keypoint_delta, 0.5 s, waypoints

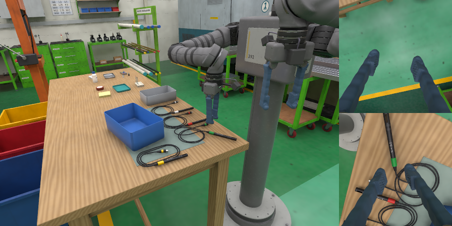R 160 406 779, 0 100 -1, -52 -1 -85, 34. L 293 240 535, 0 100 0, 100 0 2, 60. Camera 487, -2 43 90, 100 5 0

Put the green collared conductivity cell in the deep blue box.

R502571504497499496502499506 L500500500500500501500500501
